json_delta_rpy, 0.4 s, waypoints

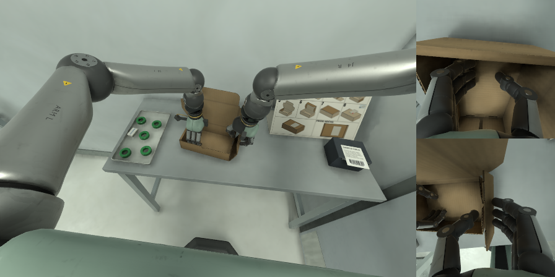R 560 -67 106, 28 8 -96, -17 -98 -14, 24, tips 0 -22 145, 23 20 146, 0 20 147, -23 19 146. L 602 116 21, -1 -2 -100, 98 -19 0, 35, tips 0 27 145, 23 -26 146, 0 -26 147, -23 -26 147. Base. Camera 127 9 618, 62 7 -78, 12 -99 0

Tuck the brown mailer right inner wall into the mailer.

{"right": {"position": {"x": -7.6, "y": -62.8, "z": 25.3}, "rotation": {"roll": 9.4, "pitch": -3.0, "yaw": 2.8}, "grip": 0.25, "thumb": {"thumb_x": 0.0, "thumb_y": -4.4, "thumb_z": -0.1}, "index": {"index_x": 0.0, "index_y": 3.6, "index_z": 0.0}, "middle": {"middle_x": 0.0, "middle_y": 3.5, "middle_z": 0.0}, "ring": {"ring_x": 0.0, "ring_y": 4.2, "ring_z": -0.5}}, "left": {"position": {"x": -2.7, "y": -0.8, "z": -16.4}, "rotation": {"roll": -1.3, "pitch": -0.2, "yaw": -0.5}, "grip": 0.32, "thumb": {"thumb_x": 0.0, "thumb_y": 5.7, "thumb_z": 1.6}, "index": {"index_x": 0.0, "index_y": -13.7, "index_z": 4.0}, "middle": {"middle_x": 0.0, "middle_y": 0.7, "middle_z": 0.1}, "ring": {"ring_x": 0.0, "ring_y": 1.0, "ring_z": 0.0}}, "base": {"forward": 0.0, "left": 0.1, "turn_left": 0.0}}
